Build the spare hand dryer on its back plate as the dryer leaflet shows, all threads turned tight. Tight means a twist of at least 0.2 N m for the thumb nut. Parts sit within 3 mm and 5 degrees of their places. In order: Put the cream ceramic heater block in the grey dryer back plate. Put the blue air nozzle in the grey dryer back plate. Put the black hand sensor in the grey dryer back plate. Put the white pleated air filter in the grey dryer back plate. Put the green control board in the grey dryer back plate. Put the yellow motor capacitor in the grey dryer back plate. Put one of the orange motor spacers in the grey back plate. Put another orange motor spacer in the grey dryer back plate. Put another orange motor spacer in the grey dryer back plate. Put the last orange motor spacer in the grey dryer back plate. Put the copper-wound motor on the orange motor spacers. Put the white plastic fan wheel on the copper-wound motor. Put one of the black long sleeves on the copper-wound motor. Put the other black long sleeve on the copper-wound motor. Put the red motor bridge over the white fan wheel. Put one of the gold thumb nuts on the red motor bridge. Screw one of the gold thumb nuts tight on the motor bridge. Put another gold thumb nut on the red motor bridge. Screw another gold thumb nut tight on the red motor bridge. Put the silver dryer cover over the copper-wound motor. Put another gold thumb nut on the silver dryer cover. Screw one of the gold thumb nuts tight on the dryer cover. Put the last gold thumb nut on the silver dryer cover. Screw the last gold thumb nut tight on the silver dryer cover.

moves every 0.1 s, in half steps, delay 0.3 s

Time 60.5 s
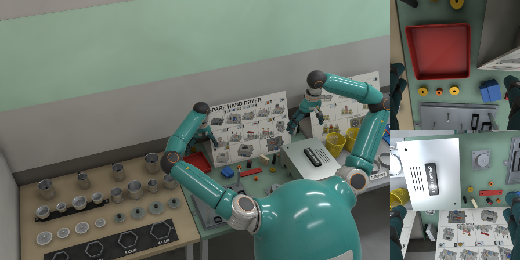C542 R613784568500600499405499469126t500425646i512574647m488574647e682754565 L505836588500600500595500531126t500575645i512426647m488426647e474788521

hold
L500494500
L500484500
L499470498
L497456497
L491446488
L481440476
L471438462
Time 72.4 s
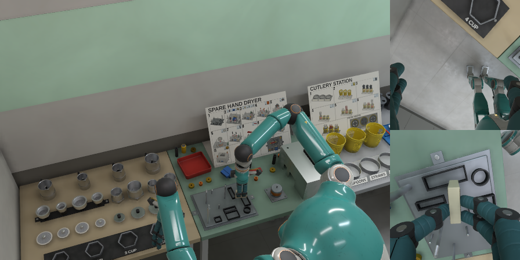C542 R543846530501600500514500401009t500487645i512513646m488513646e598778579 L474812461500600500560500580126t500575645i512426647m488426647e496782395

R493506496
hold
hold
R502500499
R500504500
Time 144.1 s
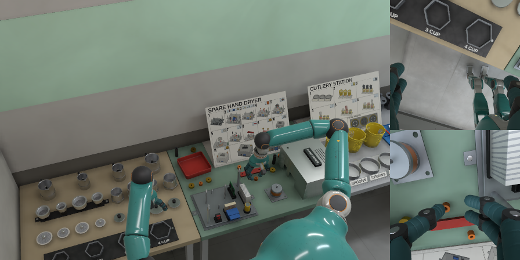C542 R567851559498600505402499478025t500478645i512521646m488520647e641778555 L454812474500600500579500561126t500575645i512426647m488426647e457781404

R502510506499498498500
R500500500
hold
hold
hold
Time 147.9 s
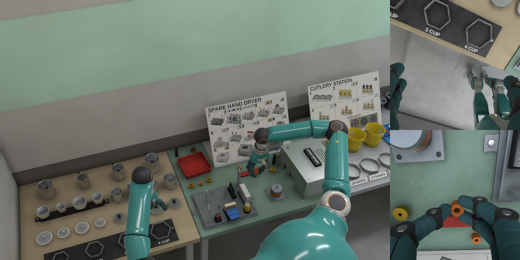C542 R569853564500600500406500466007t500488645i512512646m488511647e642781556 L454812474500600500579500561126t500575645i512426647m488426647e457781405

R448494415500494500500
R439502419498494501500m500493497e427482497
R429502428498492501500e411482491
R419504439500494500500e404490489
R411506447500494500500e401498485
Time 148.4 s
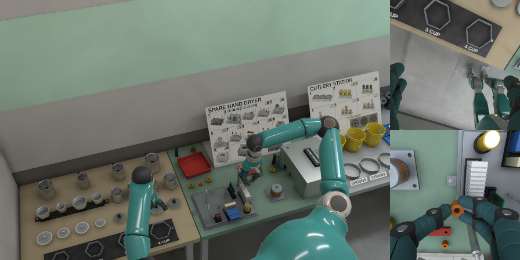C542 R558845545500600500408500462007t500488645i512512646m488512647e631775555 L454812474500600500579500561126t500575645i512426647m488426647e457781405

R410508456498494501500e406504482
R411512462499494502500e409508477
R428520470499494502500
R449524479
R475516490500498500500
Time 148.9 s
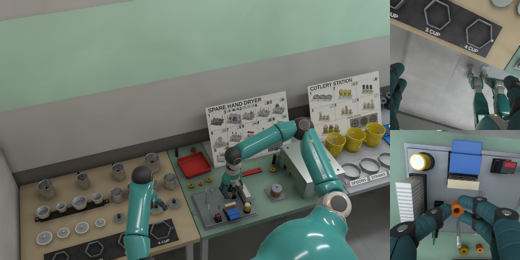C542 R533847528501600500410500456007t500488645i512512646m488511646e605773551 L454812474500600500579500561126t500575645i512426647m488426647e457781405

hold
hold
R502500501501500502500
hold
hold
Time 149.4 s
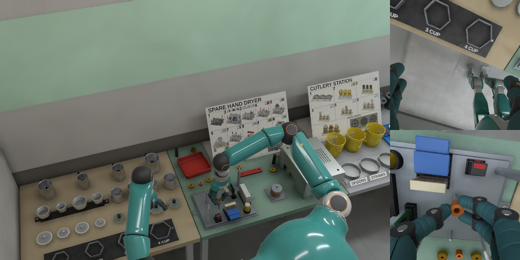C542 R524850524500600500412500453007t500488645i512512646m488511646e592776548 L454812474500600500579500561126t500575645i512426647m488426647e457781405

R500502500
R500506500
R500510500501500502500
R501510502
R501510502501500502500
R501510502501500504500
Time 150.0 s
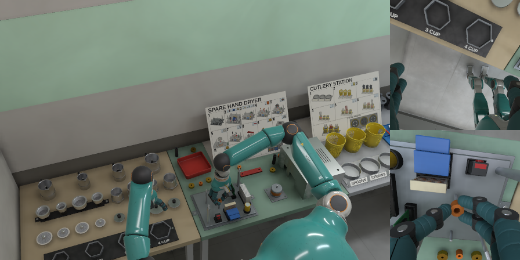C542 R524851524500600500412500453007t500488645i512512646m488511646e593776548 L454812474500600500579500561126t500575645i512426647m488426647e457781404

R500510500
R500512500
R500512500
R500512500
R500512500
